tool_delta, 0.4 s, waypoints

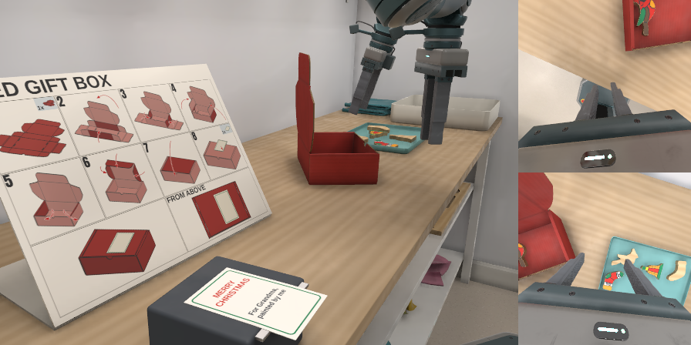R 281 192 1279, -26 96 12, 44 0 90, 96. L 337 188 874, 0 100 0, -3 0 100, 30. Base. Camera 315, 0 29 96, 100 0 0

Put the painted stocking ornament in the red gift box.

R450537496475500581508 L500500500500500500500 B500500500
